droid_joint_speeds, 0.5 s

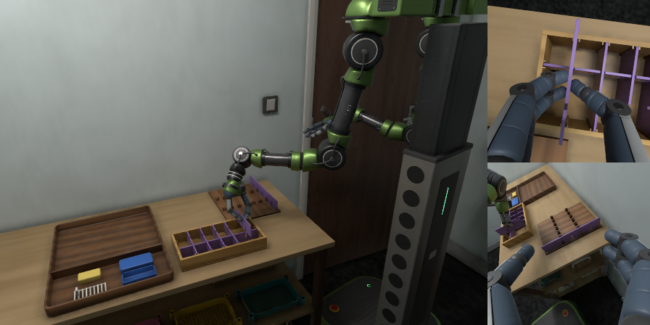R joints -16 -6 112 -104 93 -136, 433 85 1081, 38 79 -48, 84 -51 -19, 90, tips 0 -54 145, 12 53 147, -12 53 147. L joints 44 5 86 -42 -76 -149, 279 581 884, -47 1 -88, 14 99 -7, 0, tips 0 8 145, 12 -7 147, -12 -8 146. Torso joints 749. Base. Camera -676 1205 1592, 77 -51 -39, -56 -83 -2

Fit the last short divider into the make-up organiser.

[0.00, 0.00, 0.00, 0.00, 0.00, 0.00, 0.28, 0.000, 0.000, 0.000, 0.000, 0.000, 0.000, 0.000, 0.000, 0.000, 0.03, -0.02, -0.02, 0.06, 0.09, 0.04, 1.00, 0.000, 0.000, 0.000, 0.000, 0.000, 0.000, 0.000, 0.000, 0.000, 0.000, 0.000, 0.000, 0.000]
